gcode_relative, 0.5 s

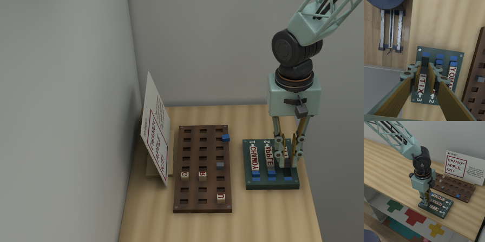R 584 463 946, -1 0 -100, 0 100 0, 19. Base. Camera -440 648 1850, 80 7 -60, 4 -100 -6

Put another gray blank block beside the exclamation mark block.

G91 G1 X2.7 Y0.8 Z-11.2 A0.0 B0.0 C0.0 S11.1
